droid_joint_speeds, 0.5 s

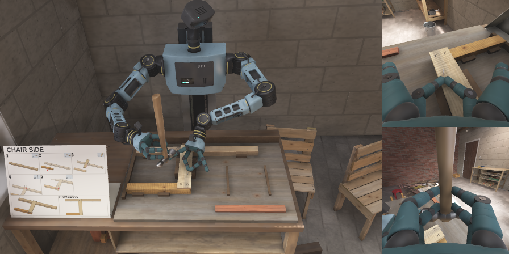R joints 60 38 -50 75 134 -35 20, 678 -95 247, 52 85 0, 85 -52 1, 16, tips 19 -16 130, 19 17 130, -19 17 130, -19 -17 130. L joints 86 26 -103 100 -156 52 -8, 607 -14 84, 79 -31 -53, -37 -93 0, 112, tips 19 91 116, 19 -91 117, -19 -8 129, -19 4 128. Torso joints 612. Base. Camera 1602 116 1083, -79 -8 -61, -6 100 -6

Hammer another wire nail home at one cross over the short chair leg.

[0.00, 0.00, 0.00, 0.00, 0.00, 0.00, 0.00, 0.99, 0.000, 0.000, 0.000, 0.000, 0.000, 0.000, 0.000, 0.000, 0.000, 0.000, 0.000, 0.000, -0.03, -0.04, 0.02, 0.12, -0.07, 0.28, 0.15, 0.00, 0.000, 0.000, 0.000, 0.000, 0.000, 0.000, 0.000, 0.011, -0.002, 0.000, 0.000, 0.000, 0.000, 0.000, 0.000, 0.000]
